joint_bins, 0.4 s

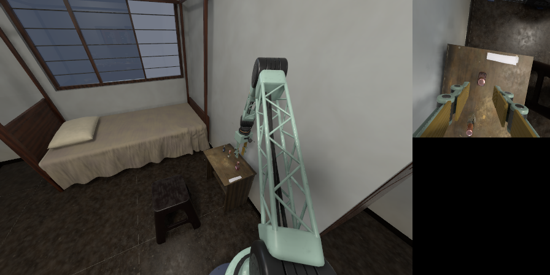R joints 32 60 90 0 30 -32, 759 -464 752, 1 -1 -100, 0 100 -1, 53. Torso joints 161. Camera 59 175 1606, 73 -32 -60, -40 -91 0

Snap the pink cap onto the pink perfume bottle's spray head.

128 125 129 128 130 128 77 128
